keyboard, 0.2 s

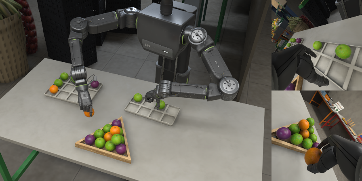R -225 1058 1106, 0 100 1, 34 1 -94, 31, tips 12 10 105, 13 68 105, 5 38 53, -8 34 48, -18 34 44. L 108 1092 1204, -1 100 -1, 59 0 -80, 47, tips 13 1 105, 12 -80 105, 5 -37 62, -8 -33 55, -18 -33 50. Base. Camera 1191, 1 64 77, 100 -1 0

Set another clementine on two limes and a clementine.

R> d30 r2 s38 e3 x15 L> d20 f9 w25 e4
